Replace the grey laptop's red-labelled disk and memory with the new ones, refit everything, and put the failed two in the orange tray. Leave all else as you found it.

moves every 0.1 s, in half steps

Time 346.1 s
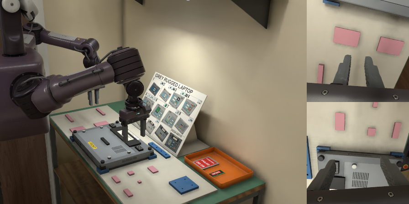C522 R483667563500600500425500434076e479572492 L428670663500600500421500438023e357583673

hold
hold
hold
hold
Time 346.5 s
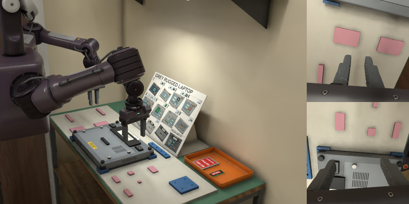C522 R483667563500600500425500434076e479572492 L428670664500600500421500438023e357583673

done
